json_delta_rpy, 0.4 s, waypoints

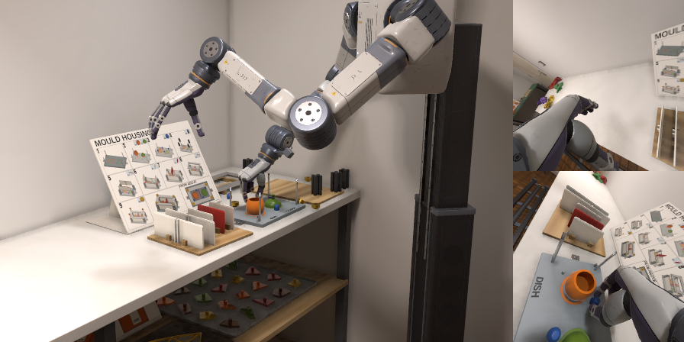R 384 -337 39, 0 -1 -100, 96 29 0, 5, tips 15 33 124, 16 60 125, 7 45 62, -10 43 56, -22 42 50. L 623 37 341, 0 0 -100, -100 0 0, 96, tips 15 12 123, 21 -106 124, 4 -106 125, -13 -107 122, -28 -104 102. Base. Camera 662 1712 666, -14 -96 -25, -99 14 0

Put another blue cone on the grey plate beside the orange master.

{"right": {"position": {"x": 0.0, "y": 0.2, "z": -9.4}, "grip": 0.00, "thumb": {"thumb_x": 1.7, "thumb_y": 12.5, "thumb_z": -4.1}, "index": {"index_x": 1.8, "index_y": -11.8, "index_z": -3.8}, "middle": {"middle_x": 0.0, "middle_y": 0.0, "middle_z": -0.1}, "ring": {"ring_x": -0.1, "ring_y": 0.2, "ring_z": -0.1}, "little": {"little_x": 0.7, "little_y": -0.8, "little_z": 0.7}}, "left": {"position": {"x": -0.2, "y": 0.0, "z": 0.2}}, "base": {"forward": 0.1, "left": 0.1, "turn_left": 0.0}}
